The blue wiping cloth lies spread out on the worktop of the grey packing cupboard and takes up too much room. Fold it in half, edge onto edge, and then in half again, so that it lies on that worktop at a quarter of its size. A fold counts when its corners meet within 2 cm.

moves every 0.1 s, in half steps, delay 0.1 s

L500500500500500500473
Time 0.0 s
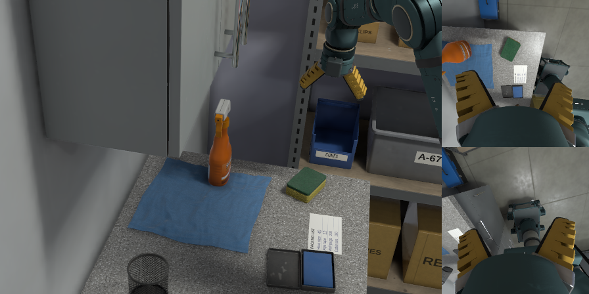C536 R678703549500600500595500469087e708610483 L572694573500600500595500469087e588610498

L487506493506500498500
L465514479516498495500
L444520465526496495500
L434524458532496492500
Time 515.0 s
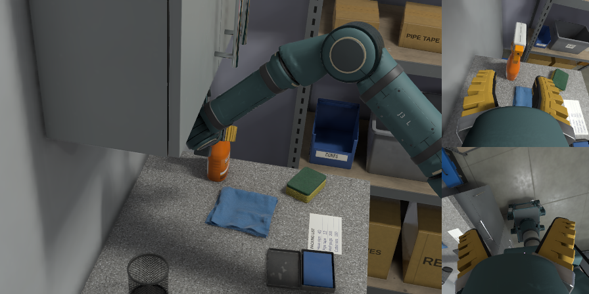C536 R678703549500600500595500469087e708610483 L505713557516557580598500480057e564634508

Le519522544
Le520526545
L500500500e520528545
Le519534546
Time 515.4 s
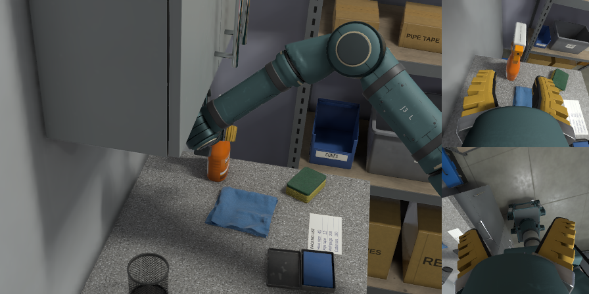C536 R678703549500600500595500469087e708610483 L505713557516557580598500480057e568638517

Le519540546
Le519544546
Le520548545
Le518550542
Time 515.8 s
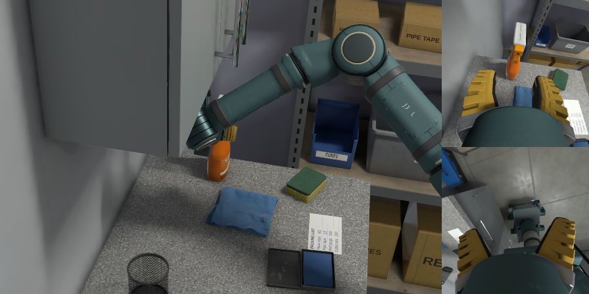C536 R678703549500600500595500469087e708610483 L505713557516557580598500480057e572646526

Le515556539
Le513558536
L502504496499496498473e517560535
L510508484496484498500e532540534
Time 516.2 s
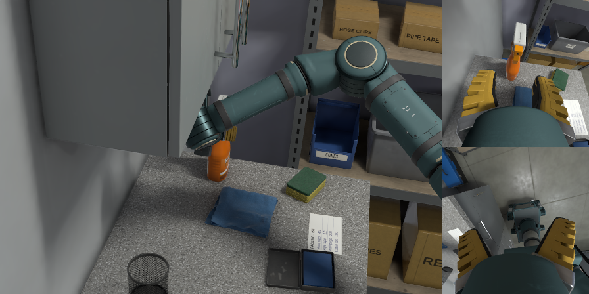C536 R678703549500600500595500469087e708610483 L505713557516557580598500480057e575657535

L520516471493470498500e544512529
L527516466493462498500e549490523
L525518465493460498500e549486520
L524520466492462496500e548488518
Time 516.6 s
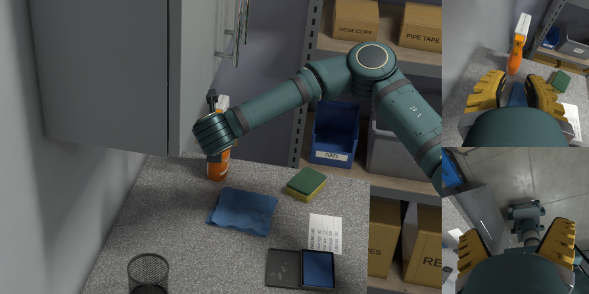C536 R678703549500600500595500469087e708610483 L509715552503560580600498498032e583661541

L524520466492462496500e545490515
L527522466492462496500e548494516
L526522469492462496500e551498516
L525524470492462496500
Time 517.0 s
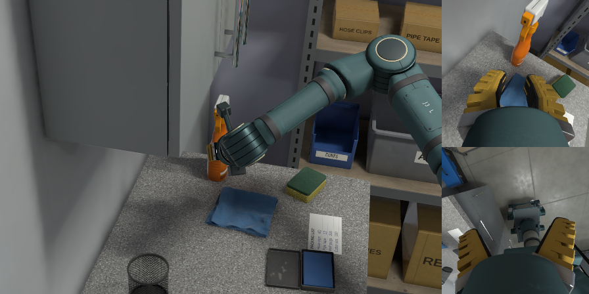C536 R678703549500600500595500469087e708610483 L514719545483565574597496526032e593659544

L525526470492462496500
L526526472492462496500
L526526475492462496500
L521526478497462500500
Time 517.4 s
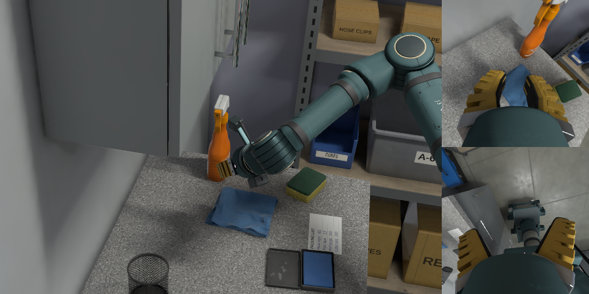C536 R678703549500600500595500469087e708610483 L519724539466569564586496551032e604659547

L519526479501460502500
L521524481504460502500e549516510
L520522484505462503500
L518524484505462503500
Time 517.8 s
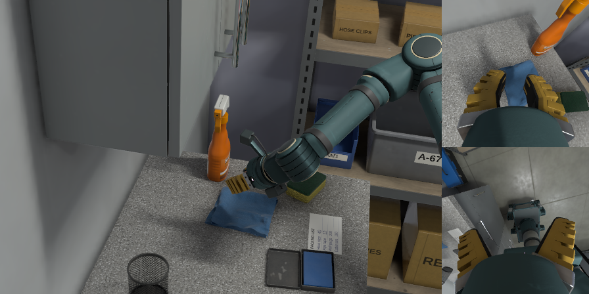C536 R678703549500600500595500469087e708610483 L523729535449569552568495573032e614660549

L518526484505462503500
L516528485505462503500
L516528488505462503500
L514530492505462503500
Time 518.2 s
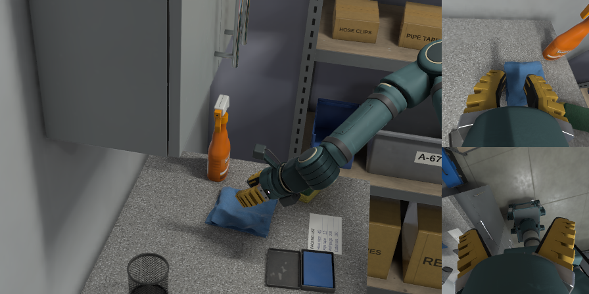C536 R678703549500600500595500469087e708610483 L527735531435566539546494589032e623664551

L512532493504462502500e549534504
L511532494504462502500e555552505
L510534497505462503500e555564502
L509538498502470503500e544562501
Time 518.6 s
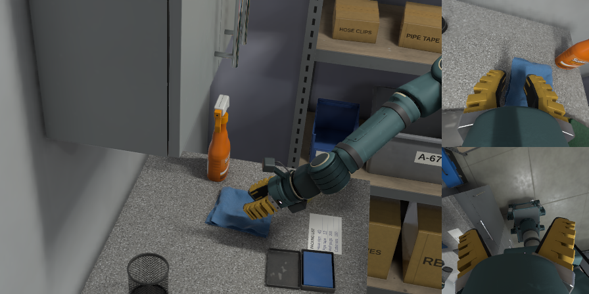C536 R678703549500600500595500469087e708610483 L530741529426563522521491597032e633671552

L506538498501480502500e530560499
L502532499e518548501
L502524499e509544498
L500514500e508530501
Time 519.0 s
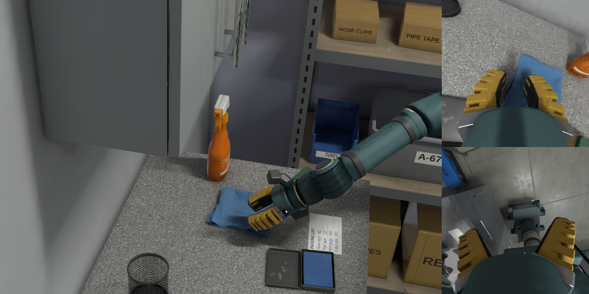C536 R678703549500600500595500469087e708610483 L531749529422562511505489599032e641684552

Le509526498
L500502500
hold
Le504508499
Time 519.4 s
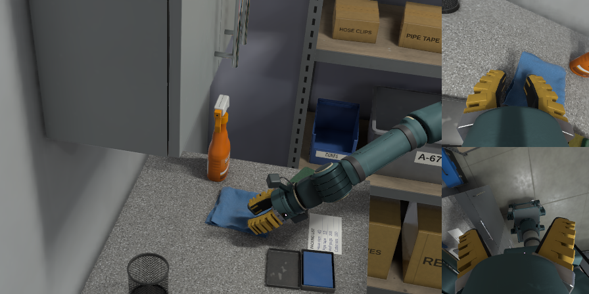C536 R678703549500600500595500469087e708610483 L531751529422562511505489599032e642689551

hold
hold
L500498500500502500504
L498496497493512495500e493512501
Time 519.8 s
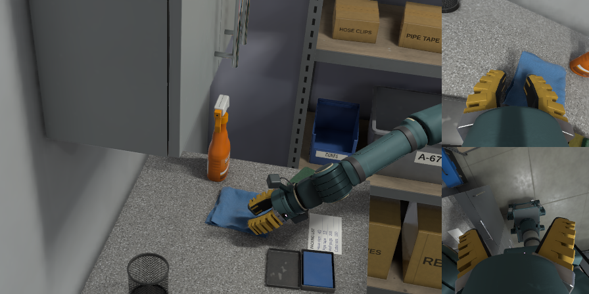C536 R678703549500600500595500469087e708610483 L531751529422562511505489599032e643690551

L495496491487524490500
L494494489483530488500
L494492489483534488500
L493492491483534488500
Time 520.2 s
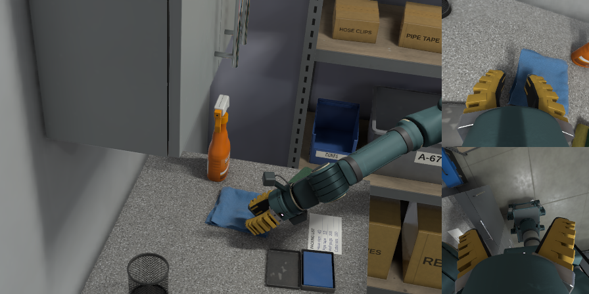C536 R678703549500600500595500469087e708610483 L530750528428567516519496598038e640692552

L493494491483532488500
L493494491483530488500
L493496491483532488500
L493496491483532488500
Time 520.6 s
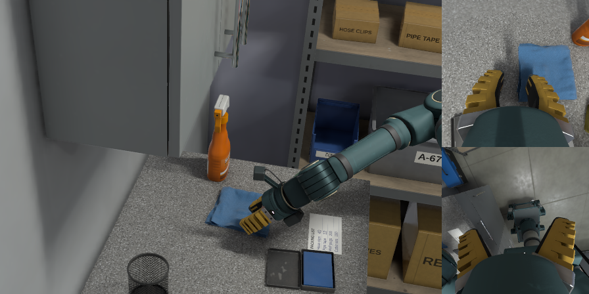C536 R678703549500600500595500469087e708610483 L529748526439575523541506591038e632693553

L493498491483532488500
L493500491483532488500
L493502491484532487500
L492504493484530487500
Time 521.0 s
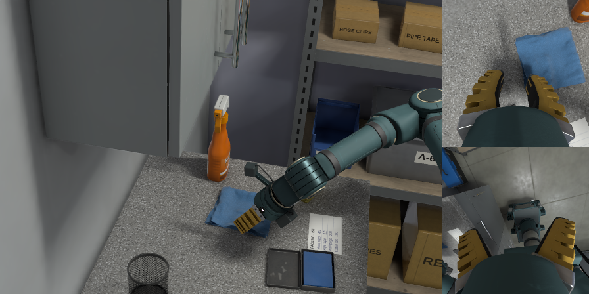C536 R678703549500600500595500469087e708610483 L527748524451583526562512578038e623694553

L492504493482532486500
L493506495482532486500
L495508497483532488500
L495510497483532488500e473520495
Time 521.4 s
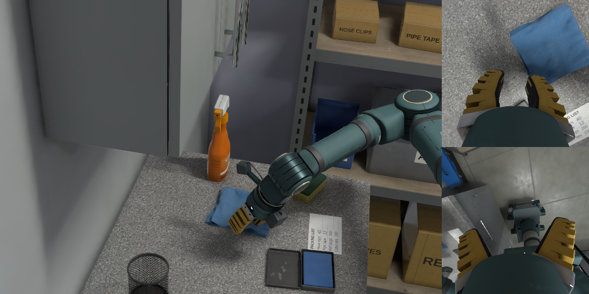C536 R678703549500600500595500469087e708610483 L526749522465590525579514560038e615695553

L496510498483532488500
L496510498483532488500
L496510498483530488500
L496510498483532488500
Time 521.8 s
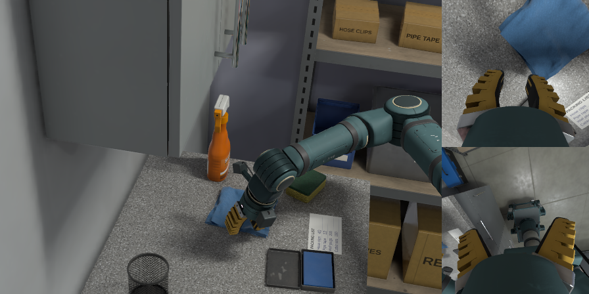C536 R678703549500600500595500469087e708610483 L525751522478596520591513539038e610698552

L497512500483532488500e482522494
L497512500483530488500
L497510500483532488500
L498510501483532488500
